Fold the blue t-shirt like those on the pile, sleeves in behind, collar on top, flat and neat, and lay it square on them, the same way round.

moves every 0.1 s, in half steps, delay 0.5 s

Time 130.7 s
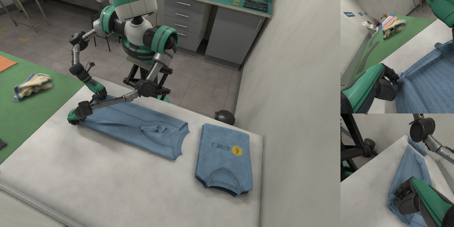C555 R399710432503600498591497459000t515544621i520559625m504559625r487556622l472557609e348668518 L382711380497600501595504468001t516453620i520436626m504438625r487442622l472441609e474670414

hold
L503510500
Lm501509497
hold
Lr500501499
R501502498 L504506498t502478488m500510496
R503494500502500501500 L504496498
R503486500 L504488498r500501500
R504478498 L506480499500500500500i497522492l500501500
R505472496502502501500 L506472499
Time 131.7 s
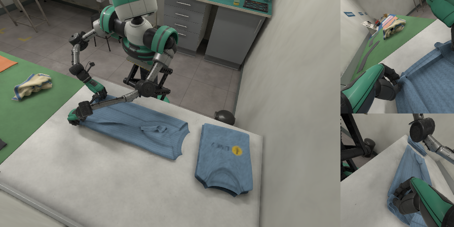C555 R399709431503600498591497459000t516545621i522559625m505559625r487554622l472555609e348668518 L382711380497600501595504469000t517453621i522437626m504439625r487444622l472443609e474670414

R507468498 L507470498500500503500r500501500
R507468498 L507468498t503477488i501523491
R507468498502500501500 L507468498502500501500
R509466494 L508466496502500501500i500523491m501509496
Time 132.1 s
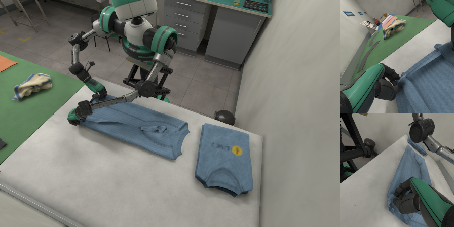C555 R399707431502600499591498459000t516545621i522559625m505559624r487554622l472555609e348667517 L383709380497600501595503468000t517453621i522437626m504440625r487445622l472443609e475670414

R512466494502500501500m500491497 L511466496500500503500m501510496r500501500l500501500
R515466494 L514466495502500504500
R516464495500500503500r500499500 L516466495502500504500
R519464494502500504500l500499500 L518464493502500504500t502477487
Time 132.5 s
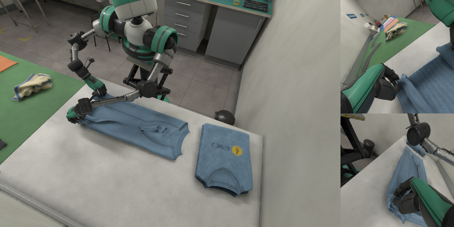C555 R401700431501600500591499459000t516545621i522559625m505558624r487554622l472555609e347665515 L384702379496600501595504469000t518453621i524438626m504440625r487445622l472444609e476669412

R520464493t503525486 L518464493502500504500
R520464493500500503500 L519462494502500504500
R520462493500500503500 L519464494502500504500
R520460493502498501500 L520464493501500506500
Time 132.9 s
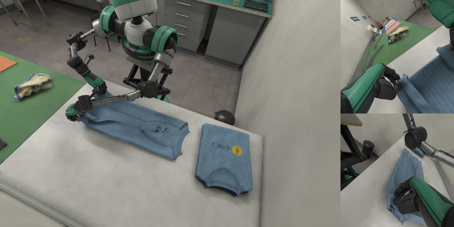C555 R404693429500600501591500459000t516545621i522559625m505557625r487554622l472555609e347663511 L387695378493600502595507469000t518453621i523438626m504440626r487446622l472444609e479668411

R523462492502498501500 L522462491501502506500
R523462492 L523462492502502504500
R524462491500498503500 L523464492502502504500
R524462491e507478468 L523464492502502504500
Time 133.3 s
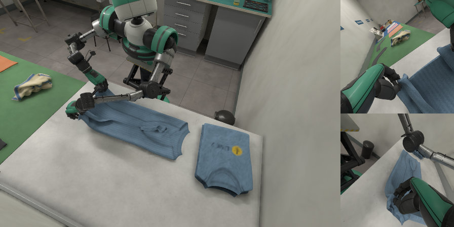C555 R408684428497600502591503459000t516545621i522559625m505557625r487553622l472555609e348661505 L391686377490599504594511469000t518453621i523438626m504440626r487446622l472444609e481668409

R526464492 L523466492502502504500
R526466492502500501500 L526466492502500504500
R527468490 L526468492502500504500
R527470490500500503500 L526470492502500504500
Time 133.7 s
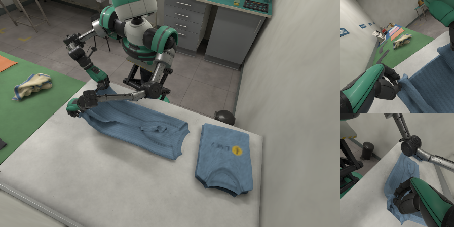C555 R413677426496600502591504460000t516545621i522559625m505557625r487553622l472555609e350658498 L395679375486599505594514468000t518453621i523437626m504440626r487446622l472444609e484666407

R527470490 L526472492502500504500
R527472490500500503500 L527474490502500504500
R527474490 L527476490
R529476492500500503500 L527476490500500503500
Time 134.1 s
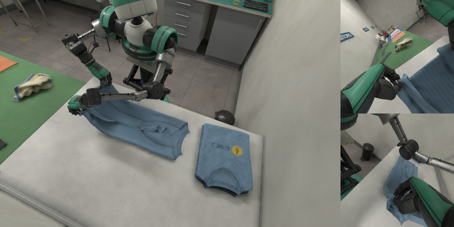C555 R418670424495600503592505460000t516545621i522559625m505557625r487553622l472555609e352654492 L400672373483598506593518468000t518453621i523437626m504440626r487446622l472444609e487665406

R526476492 L526478492500500503500
R526478492502500501500 L526480492502500504500
R524480491 L525482494
R524484491500500503500 L524484491500500503500
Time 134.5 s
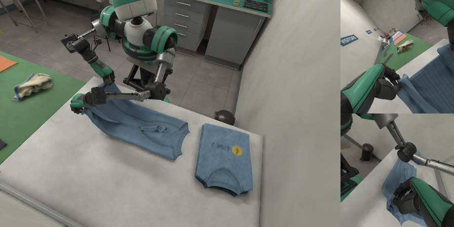C555 R424664422494600504591507460000t516545621i522559625m505557625r487553622l472555609e355650485 L405667371481598507592521468000t518453621i523437626m504440626r487446622l472444609e490664405

R523484492 L523484492
R522486494500500503500m500492496 L519486494502500501500
R519488494 L519486494502500501500
R512492497 L514490495
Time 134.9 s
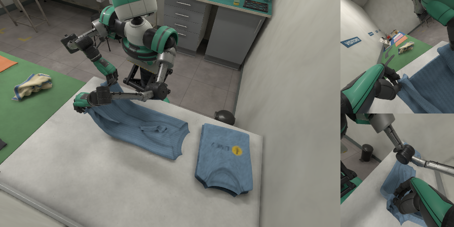C555 R429659420492600505591509461000t516545621i522559625m505557625r487553622l472555609e359647480 L411662369478597508592523468000t518452621i523437626m504440626r487446622l472444609e493664404

R506496499
hold
hold
hold
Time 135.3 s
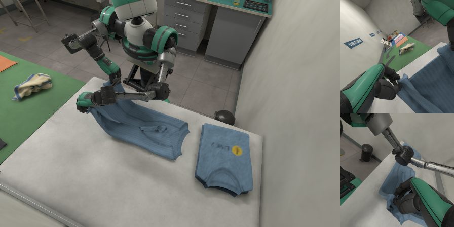C555 R434656418490599505591511460000t516545621i522559625m504557625r487553622l472555609e362644476 L416659367477597508592525468000t518452621i523437626m504440626r487446622l472444609e495663403

hold
hold
hold
hold
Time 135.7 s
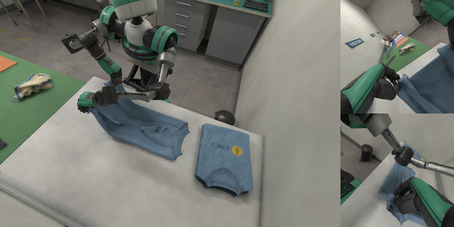C555 R434656418491599505591511460000t516545621i522559625m504557625r487553622l472555609e363644475 L416659367477597508592525468000t518452621i523437626m504440626r487446622l472444609e496663403

B499503500
B498510500
B496520499
L508500499500500503500 B494529499
L510500497 B492537500
B490543500
B489548500
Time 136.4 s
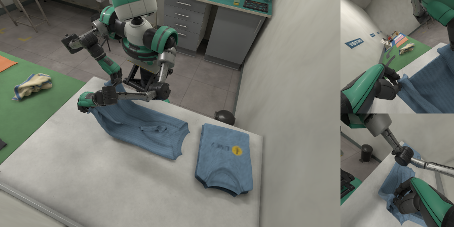C555 R435656418491599505591510460000t516545621i522559625m504557625r487553622l472555609e364644475 L417659367477597508592524468000t518452621i523437626m504440626r487446622l472444609e497663402

B489551500
B489553500
B488554500
B488552500
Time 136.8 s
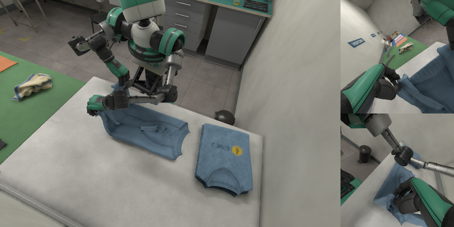C555 R450656413491599505591510460000t516545621i522559625m504557625r487553622l472555609e379644470 L431659362476597509591525468000t518452621i523437626m504440626r487446622l472444609e512663397

B489548499
R499498502 B491543500
B492536500
B494528500
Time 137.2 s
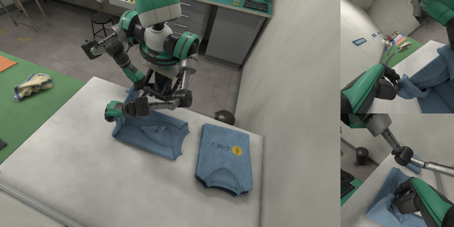C555 R474656404491599505591511460000t516545621i522559625m504557625r487553622l472555609e400644462 L456659353476597509591525468000t518452621i523437626m504440626r487446622l472444609e533663389

B496520500
B498511500
hold
Ri498480492
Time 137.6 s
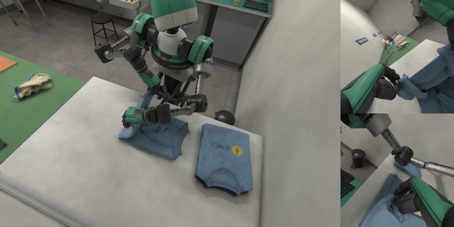C555 R491656398490599505591511460000t516545621i522559625m504557625r487553622l472555609e418644455 L472659347476597509591526468000t518452621i523437626m504440626r487446622l472444609e551663383

hold
hold
Rr500499500
hold
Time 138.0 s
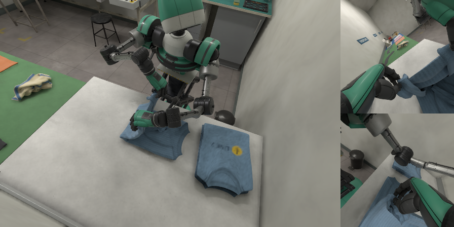C555 R495656396490599505591511460000t516545621i522559625m504557625r487553622l472555609e423644453 L476659346476597509591526468000t518452621i523437626m504440626r487446622l472444609e556663381

hold
hold
hold
hold
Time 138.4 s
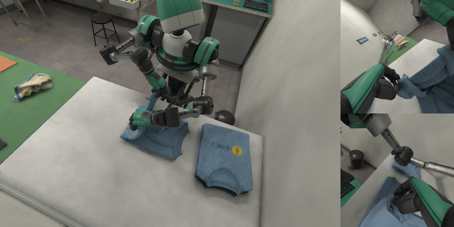C555 R495656396490599505591511460000t516545621i521559626m504557625r487553622l472555609e423644454 L476659346476597509591525468000t518452621i523437626m504440626r487446622l472444609e556663381

hold
R502500501
R507504498 L507502498
R514508495500500503500 L514506495
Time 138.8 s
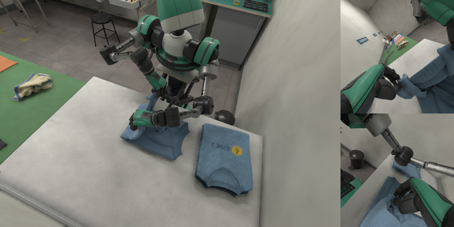C555 R494656397491599505591511460000t516545621i521559626m504557625r487552622l472555609e423644454 L475659346476597509591525468000t518452621i523437626m504440626r487446622l472444609e556663381

R519510494502500504500 L519510494500500503500
R522512494502500504500 L522510494
R523514492501500506500 L523512492
R523516492501500506500 L523514492502500501500
R526516492501500506500 L524516491
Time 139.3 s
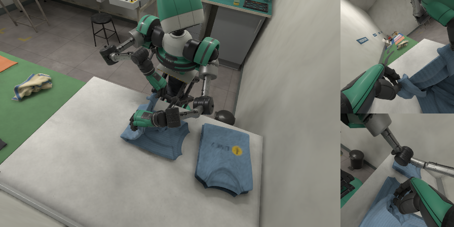C555 R496657396489599505591512460000t516545621i521559626m504557625r487552622l472554609e424644453 L477660345476597509591525468000t518452621i523437626m504440626r487446622l472444609e557664381

R526520492 L526518489500500503500
R527520490501498506500 L527520490
R527524490502498507500 L526522492500500503500
R527524490502500507500 L526522492
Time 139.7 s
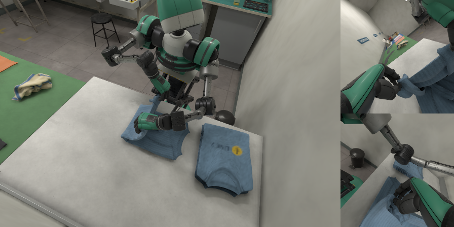C555 R501661394486599507590516460000t516545621i521559626m504557625r487552622l472554609e428644450 L482663344474596509591527468000t518452621i523437626m504440626r487446622l472444609e560666382

R526526492502500504500 L527522490502500501500
R528528493501500506500 L527524490
R526530492502500507500 L526528492502500501500
R527530490502498507500 L528530493500500503500
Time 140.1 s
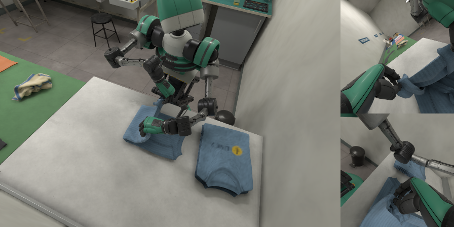C555 R506665392482598508590520462000t516545621i521559626m504557625r487552622l472554609e432644446 L487667342473596509590529468000t518452621i523437626m504440626r487446622l472444609e564669383

R527530490502498507500 L529530492
R526532492502500507500e521488488 L526530492
R525534494502500507500e518476489 L523532492500500503500
R522534494501498506500e518476489 L523532492
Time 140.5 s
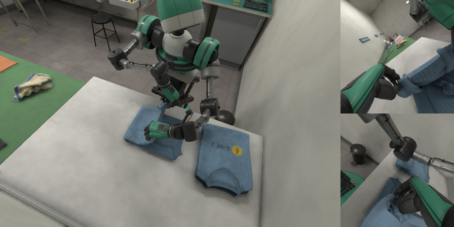C555 R511671390478597510589524462000t516545621i521559626m504557625r487552622l472554609e438644443 L492672340472595510590530469000t518452621i523437626m504440626r487446622l472444609e568671384

R520534493501498506500e517476490 L520534493
R518532493501498506500e520474490 L519532494502500501500
R516532495502500507500e522478491 L518532493
R515532496504500505500e520492493 L516530495500500503500
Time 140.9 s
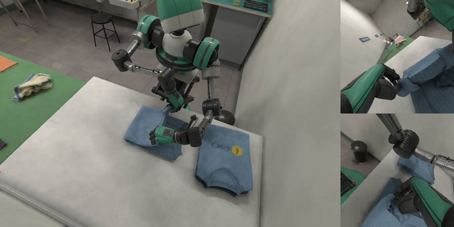C555 R517678389473595512588530463000t516545621i521559626m504557625r487552622l472554609e443642440 L498679338470595510590532469000t518452621i523437626m504440626r487446622l472444609e572674386

R514534495502500504500e520504493 L515532496
R514532495501498506500 L514530495
R512530497501498506500 L512530494
R511530498501498506500 L511528496500500503500
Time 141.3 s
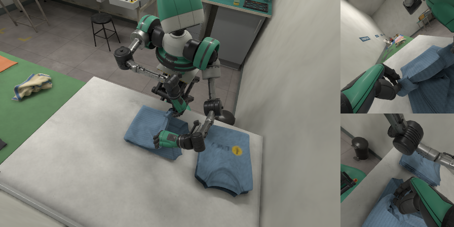C555 R520685387468594513587535465000t516545621i521559626m504557624r487552622l472554609e447637438 L502686336469594511589533469000t518452621i523437626m504440626r487446622l472444609e574676388

R510530497501500506500e521520496 L510526497
R508528499502500504500 L508526499
R507524498502500504500 L508524499
R504520498 L507520498502500501500
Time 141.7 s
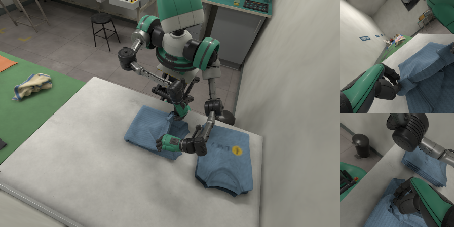C555 R523692386464592514586539466000t516545621i521559626m504557624r487552622l472554609e452638436 L505693335468594511589534469000t518452621i523437626m504440626r487446622l472444609e576678390

R506518499500498503500 L504518498
R503512500 L503510500
L502504501
hold
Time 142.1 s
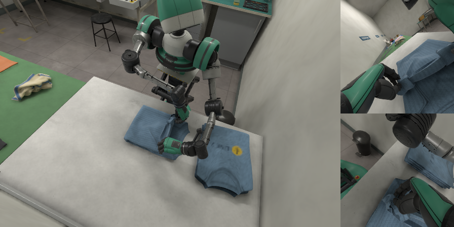C555 R525698385461591516584542467000t516545621i521559625m504557624r487552622l472554609e456642435 L507698335467594511588535469000t518452621i523437626m504440626r487446622l472444609e577680391

hold
hold
hold
hold
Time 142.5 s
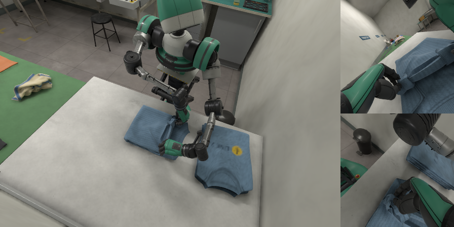C555 R525701385459590516584543468000t516545621i521559625m504557624r487552622l472554609e458643435 L508701334466593512588536469000t518452621i523437626m504440626r487446622l472444609e577680391

R503498500 L501498498
hold
hold
hold
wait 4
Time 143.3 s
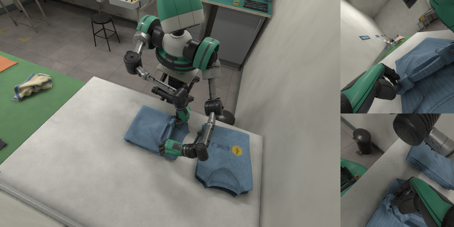C555 R526701385460590516584543468000t516545621i521559625m504557624r487552622l472554609e458643435 L508701334467593512588536469000t518452621i523437626m504440626r487446622l472444609e577680391

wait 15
R503502500 L506502499500500503500
R507504498500502497500 L510504497499500504500
R510504497498502496500 L512504497501500506500
R511504496498500496500 L514504495501500506500
R511504496498500496500 L512504494501500506500
R510504497t504525487 L511504496502498504500
R507500498500500497500t502515493i499488495m500498498r500505500l499504500 L510500497t500488494i497515494m500505497r500496500l500496500
R507498498t500494501i500502499m500508500r500514500l500512501 L507498498500500500500t498509502i498502498m500496499r501492500l500491500
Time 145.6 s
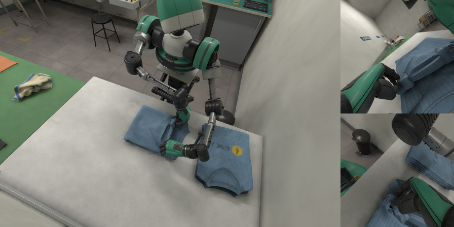C555 R527701385461591515585542467000t516545621i521559625m504557624r487552622l472554609e459644435 L509701334464592513587539469000t518452621i523437626m504440626r487446622l472444609e577680392

R507496498t499478503i500512500m500513501r500519500l500514500 L506496499t498524504i499492499m500489500r500483500l499485500
R506498499t500475503i500513500m500514501r501513500l501515500 L506496499t498526503i500490499m500488500r500486500l500487500
R504498498r500508500 L506498499t499520501i500490500l501491500
R504496498t500493500m500503500r500503500 L504498498t499508500i500496500m500497500r500496500l501495500
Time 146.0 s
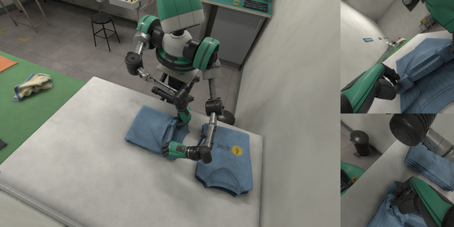C555 R529702384463592515586540466000t515545622i521559625m504558624r487555622l472557609e460644435 L512702333461591513586541470000t517453621i522437626m504440626r487444622l472442609e578680392

R506496499i500501500 L504496498t500501500
R506496499 L506496499
R507498498 L506496499
R507496498t500497500i500503500m500503500r500503500l500504499 L507496498t500503500i500497500m500497500r500497500l500496500
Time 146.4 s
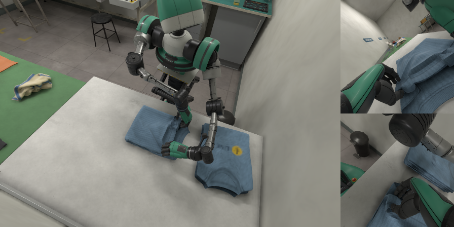C555 R530702383463592515586539467034t515523624i521571625m504572625r488571622l472572610e461644435 L513702332461591513586541470034t515477624i521429625m504428625r487429622l472428610e579680392

R506488499498500499500t500493500i500507500m500508500r500508500l500508499 L510490497498500499500t500507500i500493500m500493500r500493500l500492500
R504478498498502496500m500507500r500507500 L512482497498500496500
R503472500498502493500l500504500 L514476495498500493500
R503470500498502493500 L511472496498500493500
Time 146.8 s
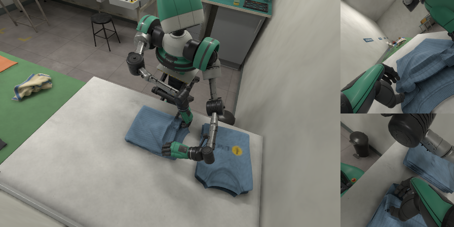C555 R531701383463592515586539467035t515521624i521572625m504572625r487572622l473574610e462644435 L514701332461591513586541470036t515479624i521428625m504428625r487427622l473426610e579680391

R500466500496504495500 L507470498499500492500
R497464500498506496500 L503468500497500490500
R490460503500508497500e482478501 L496464502496500489500
R486460505500510497500e475466504 L490462503495500486500
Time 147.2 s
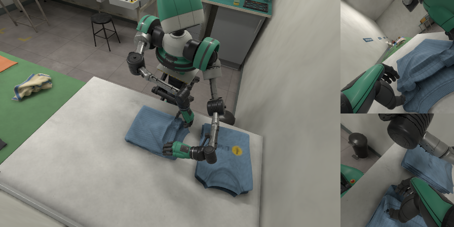C555 R532697382466593514586537465049t515515624i521579625m504579625r487579622l472581609e462643435 L516698331464592512587538469049t515485624i521421625m504421625r487421622l472418610e580678391

R481460506500512497500e471460506 L485460504495500486500
R477460508500514497500e470466507 L479458504495500486500
R474462508498516499500e470474507 L475460506495500486500
R473464510500516500500e467468510 L474462505495500484500
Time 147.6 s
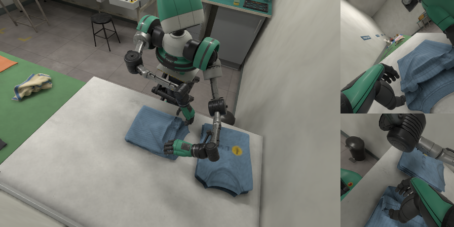C555 R532690383470594514586533461049t515515624i521579625m504579625r487580622l472582609e459640435 L517692331470595510590531469049t515485624i521421625m504421625r487421622l472418610e581675389

R473468510500518500500e469460512 L472466507496500485500
R476472509500518500500e474464511 L472468507495500486500
R476474509502520501500 L471470508495500486500
R474476511502522501500 L468472509495500486500
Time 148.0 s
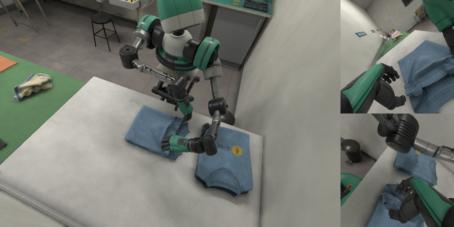C555 R527682384473595515582531452049t515515624i521579625m504579625r487580622l472582609e452633436 L513683331480598506592521468049t515485624i521421625m504421625r487421622l472418610e578671386

R473478510502522501500 L467476508494500488500
R473480510502522501500 L466478509496500489500
R473482510502522501500 L466480509496500489500
R474484511502522501500 L466482509496500489500
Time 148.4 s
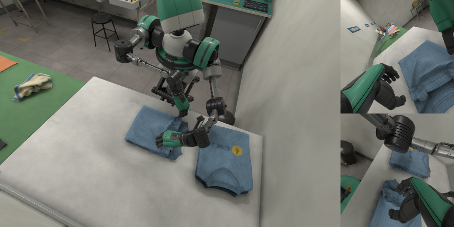C555 R522676386475595519575532442049t515515624i521579625m504579625r487580622l472582609e446626439 L508677332491600503594510467049t515485624i521421625m504421625r487421622l472418610e574667382

R476488509502520501500 L468486509497500490500
R478490509502518501500 L468488509499500492500
R480492507503518502500 L472490507498500493500
R482494507503514502500 L477490508496500495500
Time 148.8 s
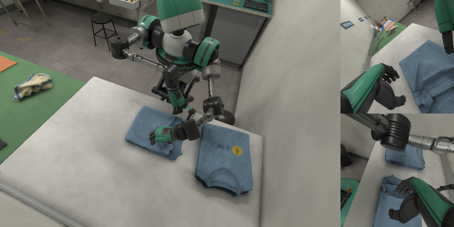C555 R516671388478595524564532431049t515515624i521579625m504579625r487580622l472582609e441623441 L501672334500600499594500467049t515485624i521421625m504421625r487421622l472418610e568663380

R489498504502508501500 L488494506498500496500
hold
L500500500
hold
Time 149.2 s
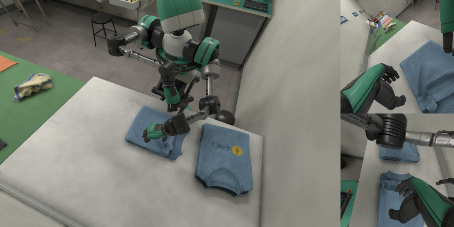C555 R512669391481594528553534423049t515515624i521579625m504579625r487580622l472582609e437621444 L495670336506600498594493467049t515485624i521421625m504421625r487421622l472418610e562659379

R500498500
hold
R503500500t500507500i500495500m500494500r500494500l500494500 L504502501t500494500i500505500m500506500r500506500l500504500
R510504497497496498500t500512500i500489500m500489500r500489500l500488500 L510506500t500488500i500511500m500511500r500511500l500510500e517500500
